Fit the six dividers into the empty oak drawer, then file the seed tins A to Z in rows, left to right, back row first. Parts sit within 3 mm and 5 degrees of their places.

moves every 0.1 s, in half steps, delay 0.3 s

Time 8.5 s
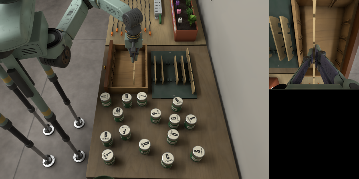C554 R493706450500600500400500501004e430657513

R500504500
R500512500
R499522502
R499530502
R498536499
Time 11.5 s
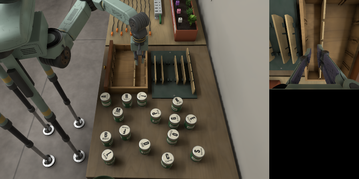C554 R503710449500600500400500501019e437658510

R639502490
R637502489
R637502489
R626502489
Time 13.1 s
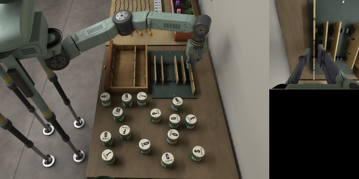C554 R568712443500600500400500501024e482663466

R500528500
R500534500
R500532500501502498476
R498522499
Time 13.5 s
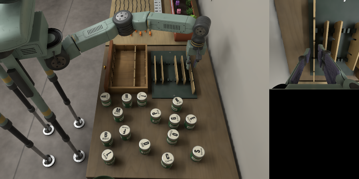C554 R568714443500600500400500501024e482663467

R500514500500500500500
hold
hold
hold
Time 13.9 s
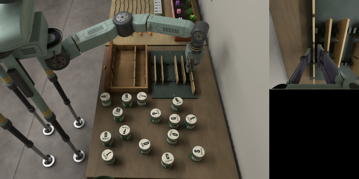C554 R568720443500600500400500502014e481666468

R500490500
R500474500
R498448499
R494430499
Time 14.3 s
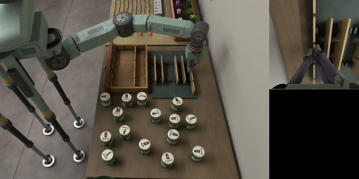C554 R568720443500600500400500502004e482667468

R476436502
R451456504
R416478508
R384492510
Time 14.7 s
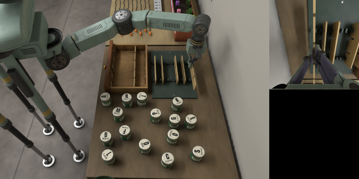C554 R568711443500600500400500502004e481662467

R364498510
R358500511
R357500510
R358500511
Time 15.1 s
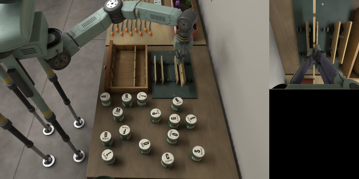C554 R548705445502600501400502502004e471657483

R354500511e402504570
R356500512
R357502510
R362502509
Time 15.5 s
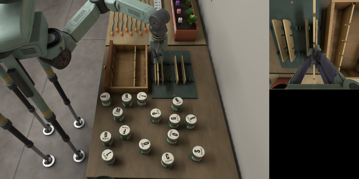C554 R519705447502600501400502502004e451655501

R374502509
R393500508
R430504505
R464508502
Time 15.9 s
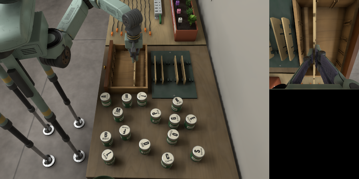C554 R490705449501600501400501502004e430656513

R488508500
R497506501
hold
hold
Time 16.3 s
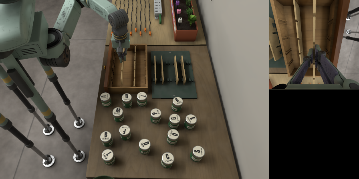C554 R477706450500600500400500502004e418658516

hold
R500502500
R500506500
R500514500
R500520500
R500530500
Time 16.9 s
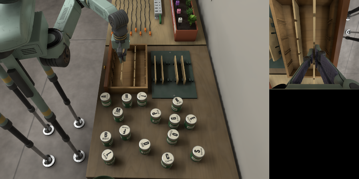C554 R477707450500600500400500502004e418658517

R500536500
R500538500
R500536500
R500532500
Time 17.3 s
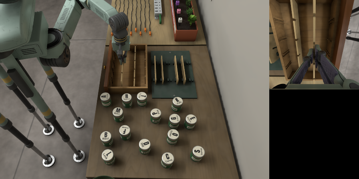C554 R477711450500600500400500502004e418660517

R500526500
R500518500
R500510500
hold
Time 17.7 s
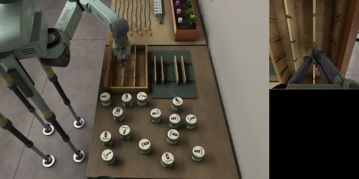C554 R477719450500600500400500502004e418664518

hold
R500500500
hold
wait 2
R500500500500500500512
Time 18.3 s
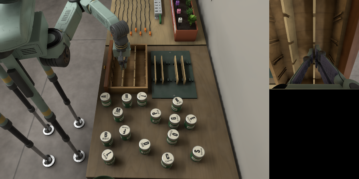C554 R477721450500600500400500502004e418665518

hold
hold
hold
hold
hold
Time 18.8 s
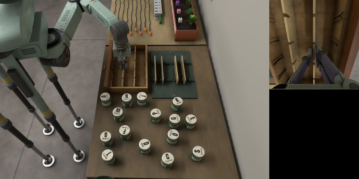C554 R477721450500600500400500502013e418665518

R500498500
R500492500
R500478500
R500458500
R511448497
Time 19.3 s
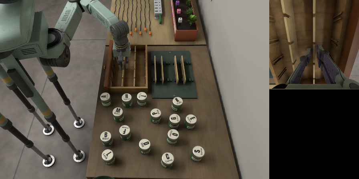C554 R477721450500600500400500502018e418665518

R535456495
R565474492
R596490487
R614498484500500500506
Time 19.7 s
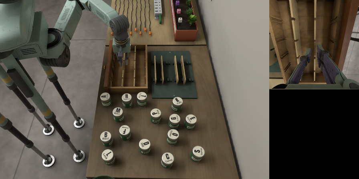C554 R479712450500600500400500502018e418661517

R627500483
R624502483
R609502486
R578504491
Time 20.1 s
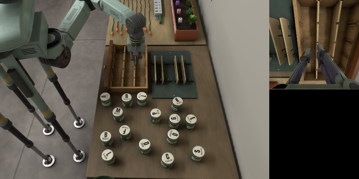C554 R499710447499600500400499502020e433658512

R547508495
R523512497
R507510500
hold
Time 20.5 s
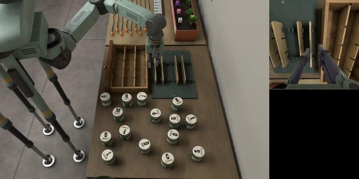C554 R519710444499600500400499502024e450658503

R499502502
hold
hold
hold
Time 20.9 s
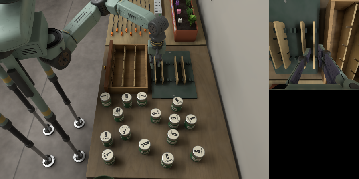C554 R520712444500600500400500502024e452659502

R501504498
R501508498
R500518500
R500526500
R500532500
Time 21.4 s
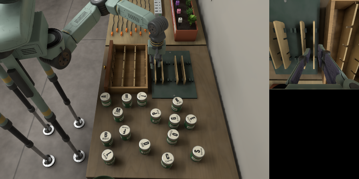C554 R521712444500600500400500502024e452659502

R500532500500502500476
R500524500
R500514500500500500500
hold
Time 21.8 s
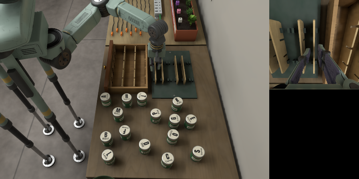C554 R521718444500600500400500502024e452662503

hold
hold
R499490502
R499476502
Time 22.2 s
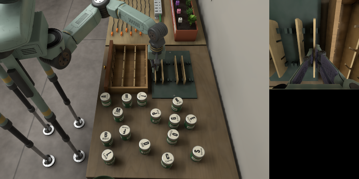C554 R521720444500600500400500502005e452663503

R499448502
R497430501500496500500
R487436511500482500500
R472456523500464500500
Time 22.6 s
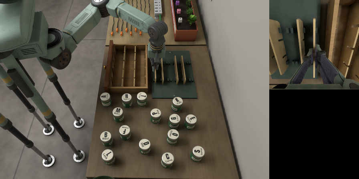C554 R520717444500600500400500502004e452662503

R452478541500438500500
R435492554500416500500
R425500563499404502500
R421500567499396502500
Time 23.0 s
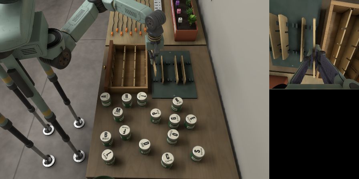C554 R518706446500600500401500489004e448656503

R418500567501394503500
R419500566501396503500
R430500558499408502500e407498519
R443500550500422500500e426520519
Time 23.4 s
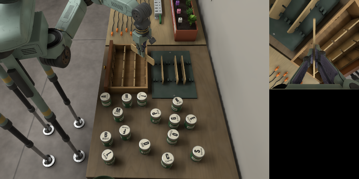C554 R501705460500600500435500424004e429650511

R462504533502450501500e453518512
R478508517502472501500
R492508505499490502500
R499506502
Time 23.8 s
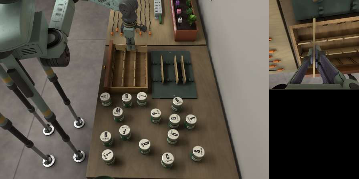C554 R487705472500600500491500400004e410649515

R502502501500500500500
hold
hold
R501502498
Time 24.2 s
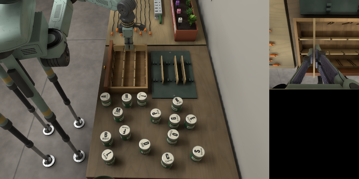C554 R485707473500600500498500400004e406650516

R499506497
R499514497
R498522499
R500530500
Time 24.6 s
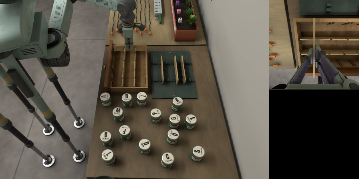C554 R486707473500600500498500400004e406650516

R500536500
R500538500
R498538499
R500532500
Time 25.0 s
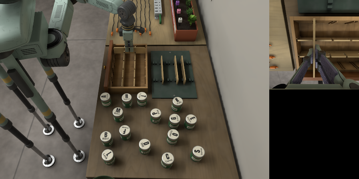C554 R485712473500600500498500400004e406652516

R500526500
R501516498
R500510500
R500504500
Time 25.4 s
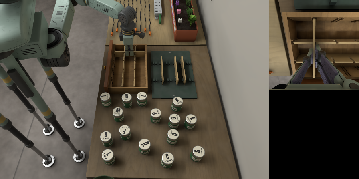C554 R485719473500600500498500400004e407655517

hold
R500502500500500500500
hold
R500504500500500500512
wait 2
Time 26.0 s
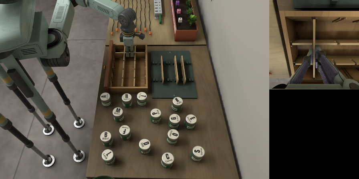C554 R485721473500600500498500400004e407656518

hold
R500498500
R500490500
R500478500
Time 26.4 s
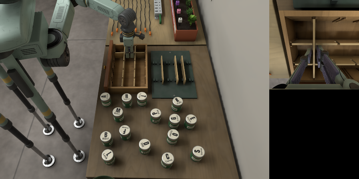C554 R485721473500600500498500400018e407656518

R501460498500502500500
R507446497500506500500
R523454486500522500500
R544470473500544500500
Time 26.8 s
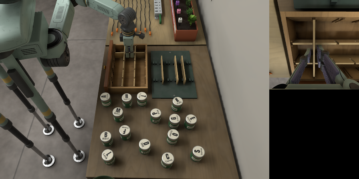C554 R485719473500600500498500400018e407656517

R569488455499568502500
R587496445500586500506
R598500437500598500500
R598502437500600500500
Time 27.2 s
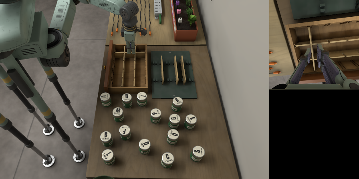C554 R490710470500600500482500402018e412653516

R600502434500604500500
R599502436501600498500
R587500445499588497500
R569502455499570497500
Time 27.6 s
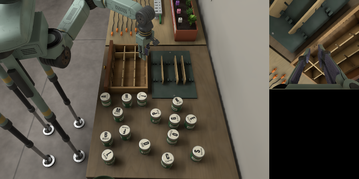C554 R509710458499600500425499433024e436657510

R545506471499548497500
R524510487501524498500
R509510496
R503506499
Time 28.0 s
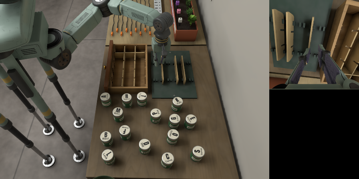C554 R527710446499600500400499491024e456660499

R499504502
hold
hold
hold
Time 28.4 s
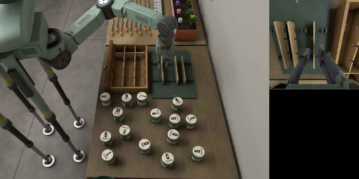C554 R530712444499600500400499501024e459662497

R500502500498502499500
R500508500
R500518500
R501528498
R500532500
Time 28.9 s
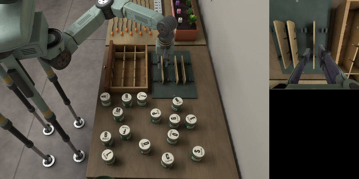C554 R530712444500600500400500502024e458662498

R500532500501500498476
R500522500
R500512500500500500500
hold
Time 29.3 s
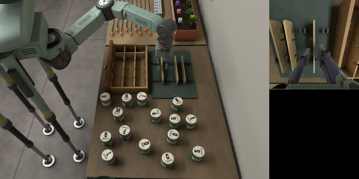C554 R530717444500600500400500502024e458664498

R500502500
hold
hold
hold
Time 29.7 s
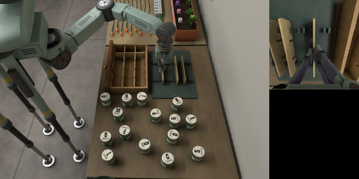C554 R530720444500600500400500502005e458666499

hold
R500490500
R500476500
R500450500
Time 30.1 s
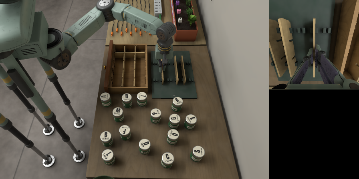C554 R530720444500600500400500502004e458666499

R497430501500496500500
R483436506500482500500
R463454511500464500500
R437478520500438500500
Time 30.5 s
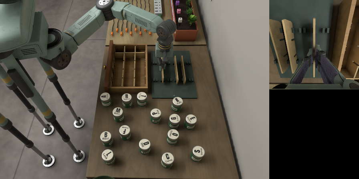C554 R530715444500600500400500502004e458663498

R417492525499416502500
R403498530499400502500
R398500530499398502500
R395500531499398502500
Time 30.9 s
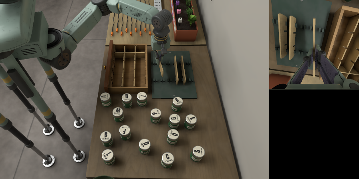C554 R523705446501600500403501477004e452657501

R395500531499396502500e397474532
R406502528499406502500e405476523
R423502524498420503500
R449504516498448503500e448492509
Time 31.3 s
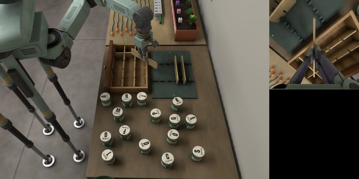C554 R502705452501600500442501419004e432651510

R472508509499472502500e477510507
Re498522508
R499506502502496501500e508524507
hold
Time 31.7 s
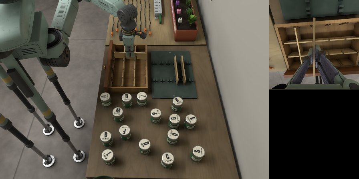C554 R486705457500600500494500400004e416647514

R500502500500500500500
hold
hold
R500502500
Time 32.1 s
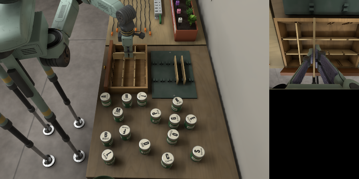C554 R485706458500600500499500400004e416651515

R500506500
R498514499
R498522499
R498530499
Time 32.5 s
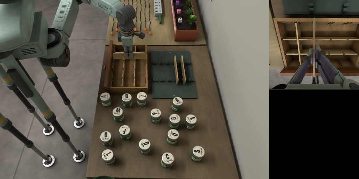C554 R485707458500600500498500400004e416651515

R500534500498500499500
R500538500
R500536500
R500534500
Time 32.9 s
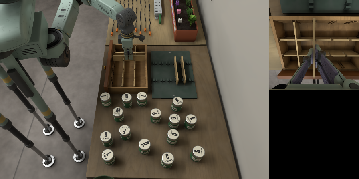C554 R485711457500600500498500400004e416653516

R500526500
R500516500
R500508500
R500504500
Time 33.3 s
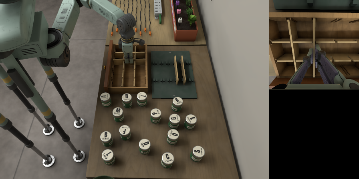C554 R485718457500600499498499400004e416656516

hold
hold
R500500500
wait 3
R500500500500500500512
hold
